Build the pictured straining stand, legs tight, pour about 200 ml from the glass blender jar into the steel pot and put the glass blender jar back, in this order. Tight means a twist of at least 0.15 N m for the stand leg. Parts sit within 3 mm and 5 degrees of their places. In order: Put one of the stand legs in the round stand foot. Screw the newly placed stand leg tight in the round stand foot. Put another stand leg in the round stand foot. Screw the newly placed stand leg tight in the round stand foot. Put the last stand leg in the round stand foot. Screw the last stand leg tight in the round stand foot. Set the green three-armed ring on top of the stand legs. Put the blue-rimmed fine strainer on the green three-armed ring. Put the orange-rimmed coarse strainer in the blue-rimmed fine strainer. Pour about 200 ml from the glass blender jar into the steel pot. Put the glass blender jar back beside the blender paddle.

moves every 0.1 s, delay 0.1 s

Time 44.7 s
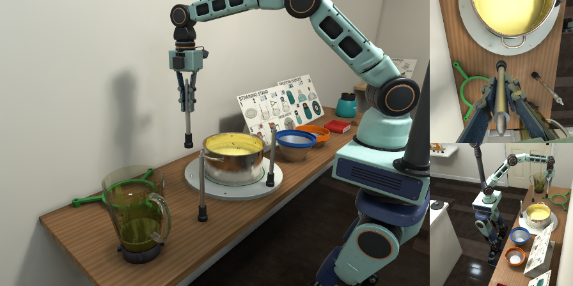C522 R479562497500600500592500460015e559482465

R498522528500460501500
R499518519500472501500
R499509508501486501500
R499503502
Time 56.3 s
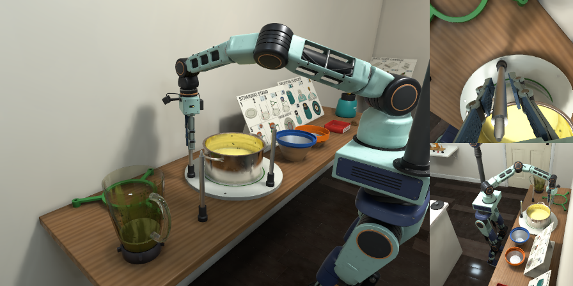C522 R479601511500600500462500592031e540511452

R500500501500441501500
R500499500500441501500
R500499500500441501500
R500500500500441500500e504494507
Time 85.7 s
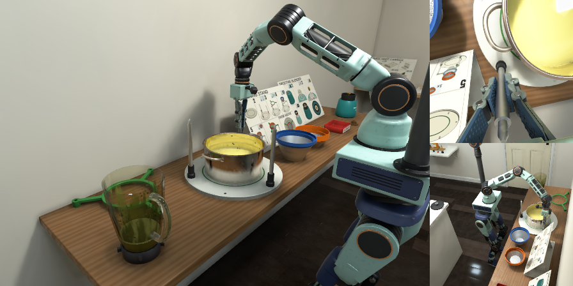C522 R532601568500600500425500433014e556498491

R499501503500560500500e489512492
R499501503501560500500
R499501503500561499500
R500501503500561499500e490514493
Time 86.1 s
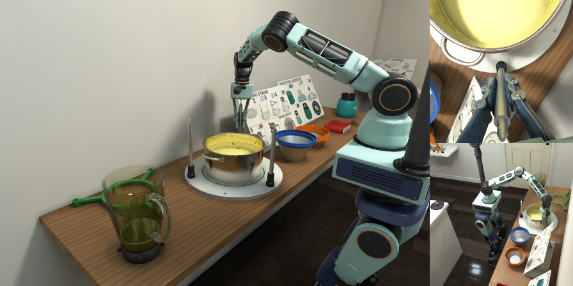C522 R532601568500600499401500516014e551503488

R500501503500560499500
R500501502501561498500
R501501502500560498500e491516494
R501501502500560499500
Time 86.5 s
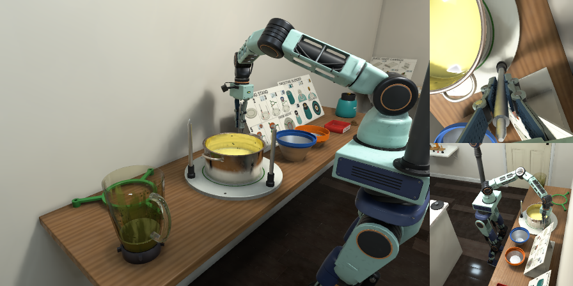C522 R531601568499600500451500587014e548507486

R501501502500561499500
R501501502500560498500e493515497
R501501501499556498500
R501501501500536499500
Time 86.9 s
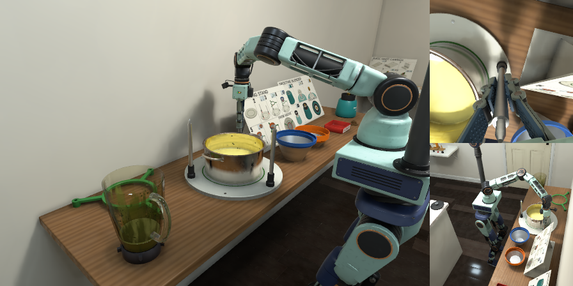C522 R531601568500600500538500593014e545513483

hold
hold
R501501501500501500500
hold
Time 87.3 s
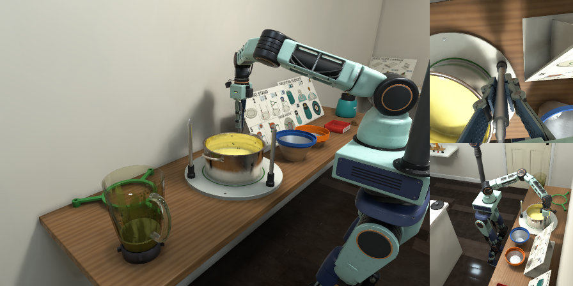C522 R531601568500600500556500583014e544515483

R501501501500500500516
hold
hold
hold
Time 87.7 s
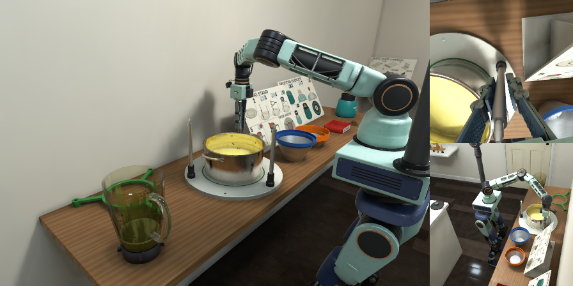C522 R532601569500600500556500583027e544515483

R500500499500496500500
R500500499500475500500e501498500
R499500500500453500500
R499500500500443500500
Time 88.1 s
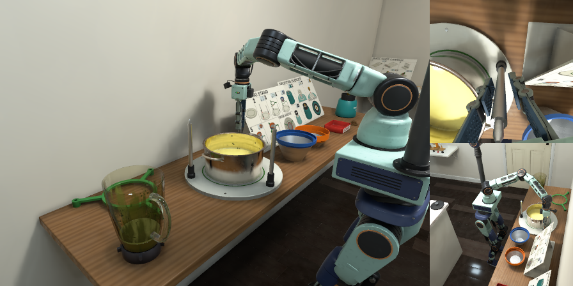C522 R532601569500600500533500594031e545514483

R500499500500441501500e505489503
R500499500501441501500
R500500500501441501500
R500500500500441500500e508488506
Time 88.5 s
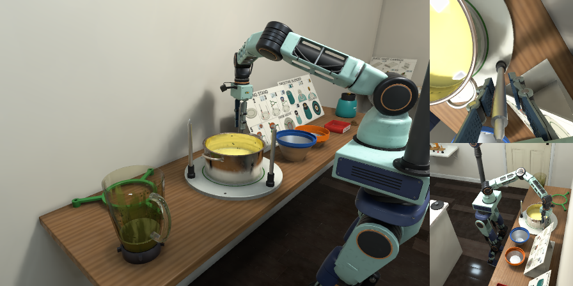C522 R532601568500600500447500585031e547509485

R500499500500441500500
R500499500500441501500e507490506
R500499500500441501500
R500501500500441500500
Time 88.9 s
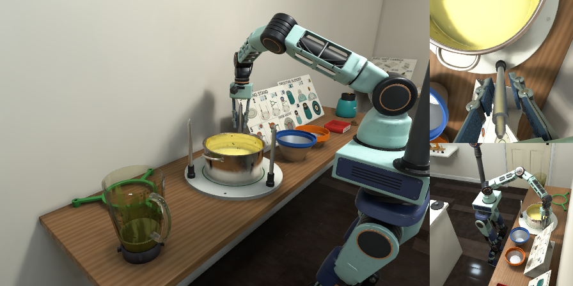C522 R532601569500600500401500512031e550504487

R500500501501441500500
R500499500501441501500e509490507
R500499500500442501500
R500500500500441500500
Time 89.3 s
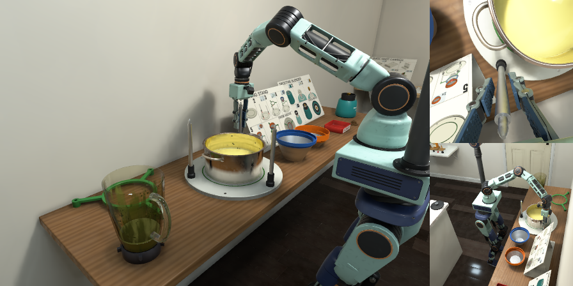C522 R532601569500600500429500430031e555499490

R500499501501441500500
R500499500500440501500e510492508
R500500499500441501500
R500500500500441500500
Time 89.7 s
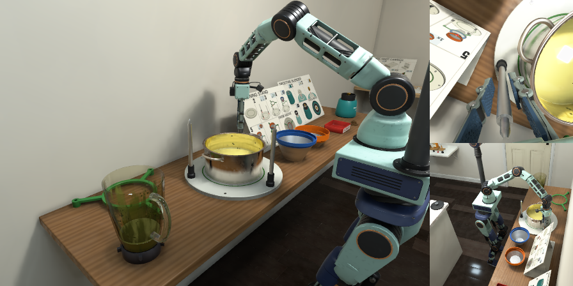C522 R532601569500600500511500401031e560495494

R500499500501441500500
R500500500501441501500
R500500500500446501469e511494508
R500500500500466500500
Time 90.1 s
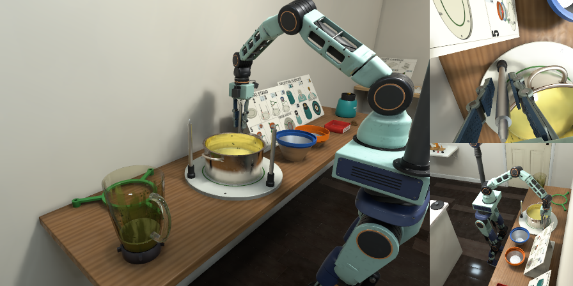C522 R532601569500600500584500446031e566491499

R499500500500488500500
hold
hold
R499499500
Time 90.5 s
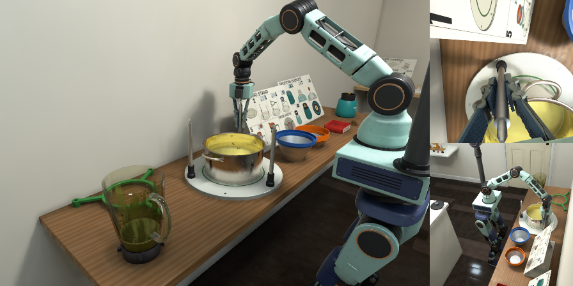C522 R532601569501600500594499465015e567491500

R499499500500505501500
R499499500500526500500
R499500500500547500500
R499500500500557500500e487507490
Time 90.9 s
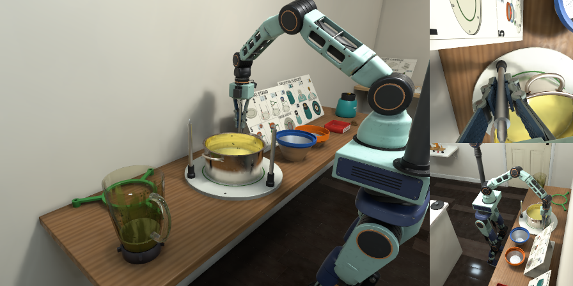C522 R532601569500600500581500441015e566491499

R498500500500559499500
R498500501500559499500
R498500501500560500500e486510490
R498500501500561500500
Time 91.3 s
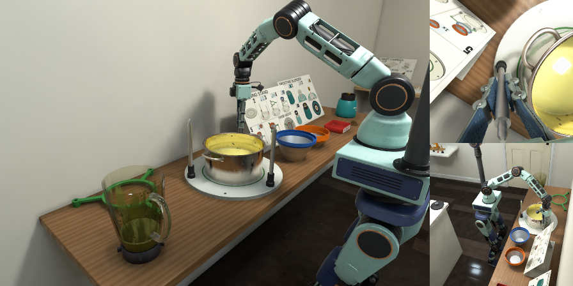C522 R532601568500600500506500400015e561494495

R498500502500560500500
R498500502499560500500e488512492
R498500502500560500500
R498500503500559499500
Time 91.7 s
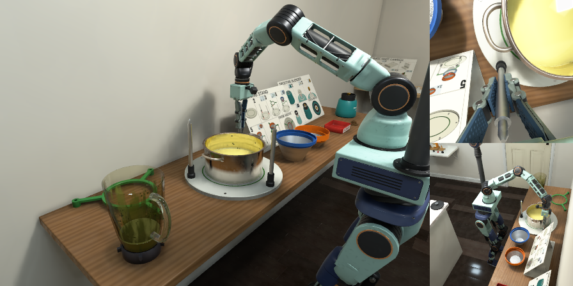C522 R532601568500600500425500434015e555498491

R499500503500559500500e490513494
R499500503500560500500
R499500503501560499500
R500500503501559499500e490513493
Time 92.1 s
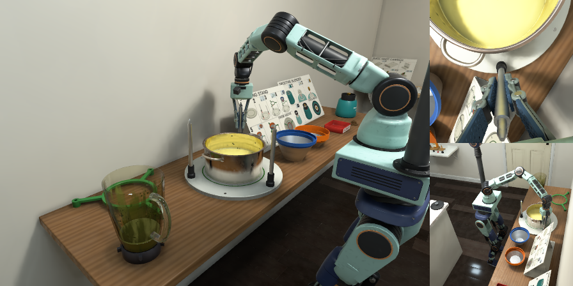C522 R532601568500600499401500517015e551503488

R500501503501560499500
R501501503500561499500
R501501503500560499500e492514495
R501501502500559499500
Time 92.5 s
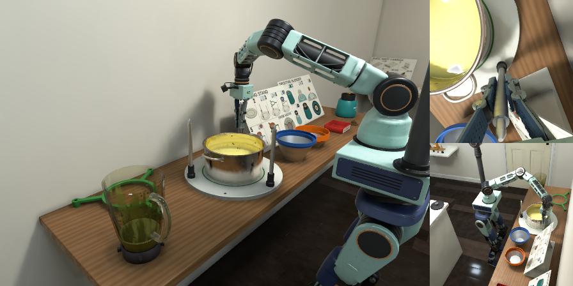C522 R531601568499600499452500588015e548508486

R501501502500560498500e493514495
R502501502500561498500
R502501501500556498516e494514497
R502501501500535499500
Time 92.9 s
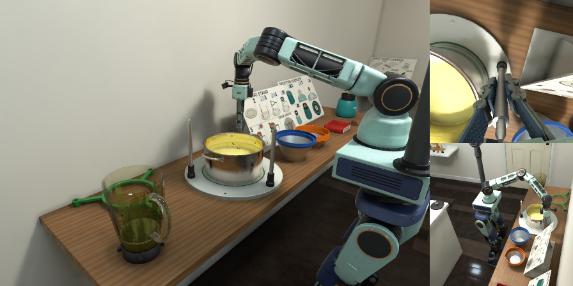C522 R531601568500600500538500593015e545513484

hold
hold
R500500500500496500500
R500500500500475500500
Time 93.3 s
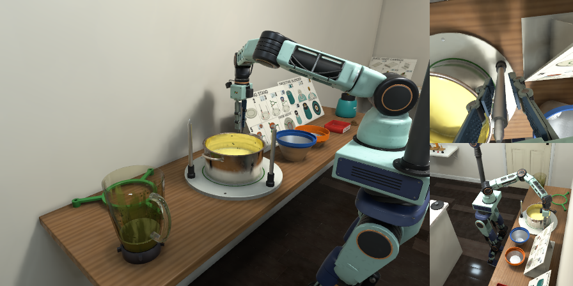C522 R532601569500600500556500583031e544515483

R500500500500453500500e504492503
R500499500500443501500
R500499500500441501500e505490504
R500499500500441500500
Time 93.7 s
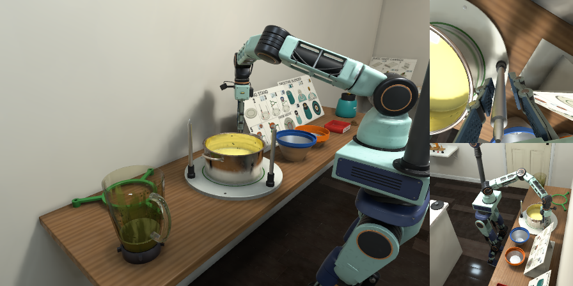C522 R532601569500600500489500599031e546512484

R500500500500441500500
R499500500500441501500
R500500500501441501500e507488504
R500499500501441501500
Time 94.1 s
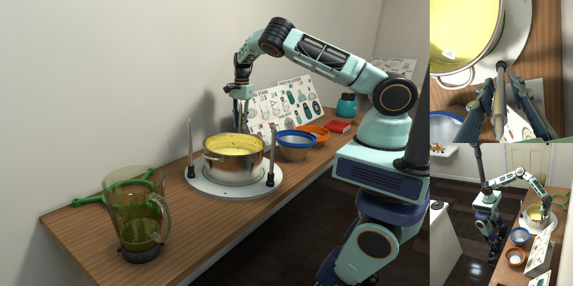C522 R532601569500600500416500554031e549507487

R500499500500441500500
R500499501500441500500e508490506
R500500500500441501500
R500500499500440501500
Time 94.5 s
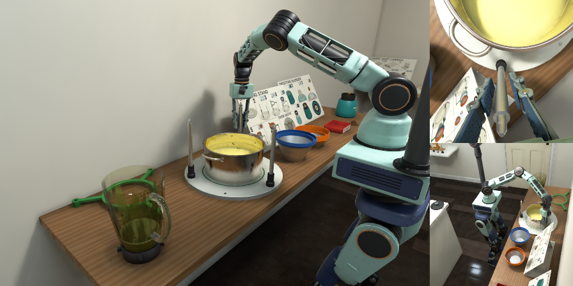C522 R532601569500600500405500468031e552502489

R500499500501441500500e510490506
R500500500501442500500
R500500500500441501500e510491508
R500499500500442501500
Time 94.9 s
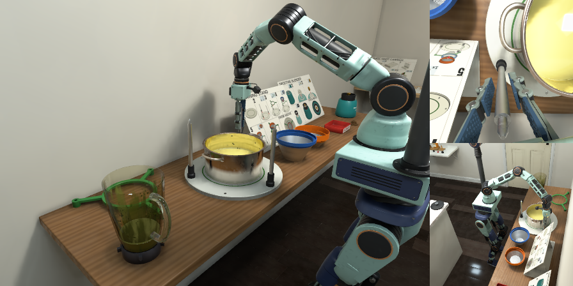C522 R532601568500600500467500406031e557497492

R500500500501441500500
R500500500501442500500
R500499500500441501500e512493509
R500499500500441501500
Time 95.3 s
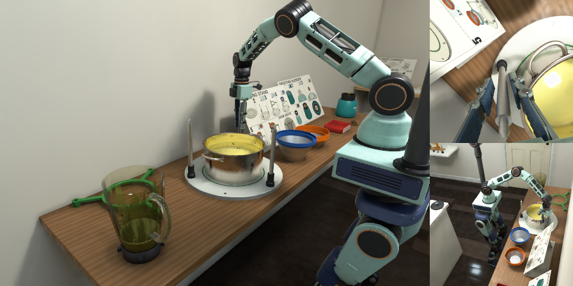C522 R532601569500600500553500415031e562493496

R500500500500445500500
R500500500500466500500
R500500500500489500500
hold
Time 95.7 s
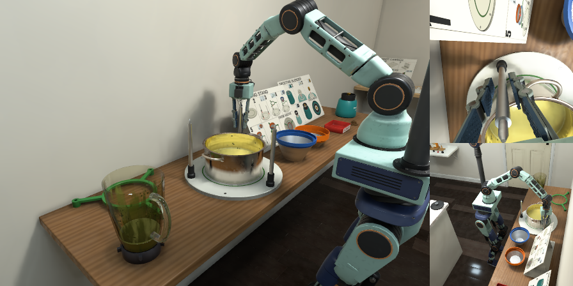C522 R532601569500600500593500464031e567491500

R500500500500500500500
hold
R500500500500500500469
hold
hold
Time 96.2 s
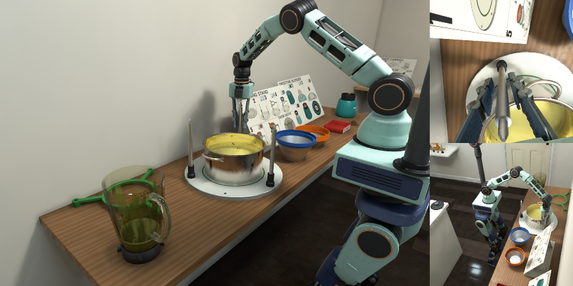C522 R532601569500600500593500464026e567491500

hold
hold
hold
R499500501500504501500
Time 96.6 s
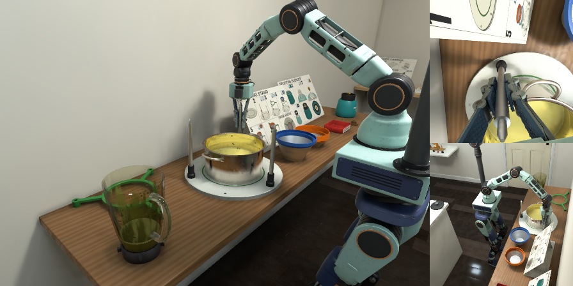C522 R532601568501600500593499464015e567491500

R499500501500525500500
R499500500500547500500e489505490
R499500500500558500500
R499500501500560499500
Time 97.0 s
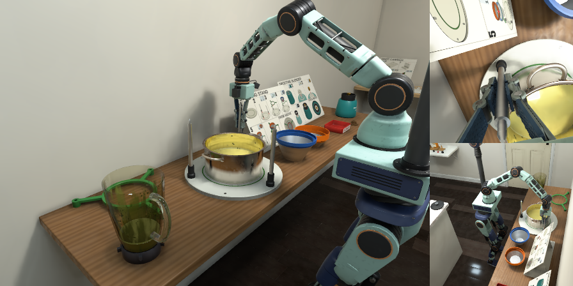C522 R532601568500600499566500425015e565492498

R498500501500559499500e485510489
R498500501500560499500
R498500501500560499500
R498500502500560499500e487512492
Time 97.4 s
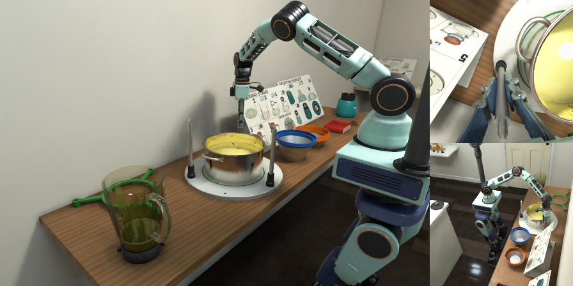C522 R532601568500600500483500401015e559495493

R498500502500560500500
R498500502500560500500e488513492
R499500502500560500500
R499500503500560500500
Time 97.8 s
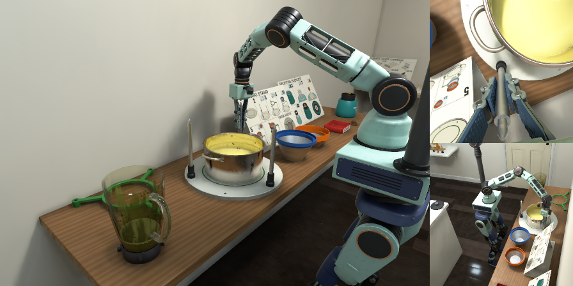C522 R532601568500600500413500451015e554500490

R499501503500561500500e490513494
R499501503500560499500
R500501503500559499500
R500501503500559499500e491514494
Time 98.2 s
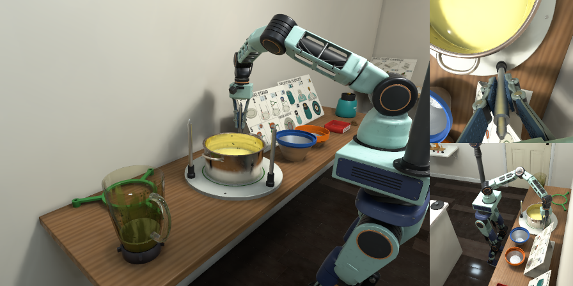C522 R532601568500600499408500539015e550505487

R500501502501560499500
R501501502501560499500
R501501502500560499500e493514495
R501501502500561499500
